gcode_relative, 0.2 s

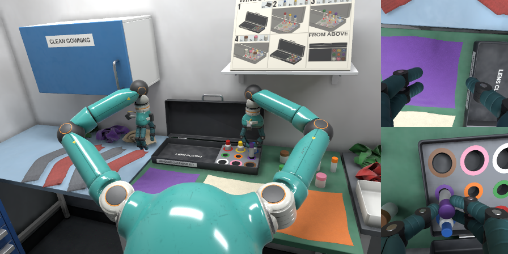R 568 -203 100, 0 1 -100, 22 98 1, 13, tips 0 -15 145, 12 15 146, -12 16 146. L 472 237 168, 0 0 -100, 98 -22 0, 59, tips 0 39 145, 12 -38 147, -12 -37 146. Base. Camera -530 -111 698, 90 14 -42, 12 -99 -8

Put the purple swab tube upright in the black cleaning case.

T1 G91 G1 X-0.4 Y-1.8 Z-1.3 A0.6 B-1.1 C0.0 S0.0
T2 G91 G1 X0.0 Y0.0 Z0.0 A0.0 B0.0 C0.0 S59.7
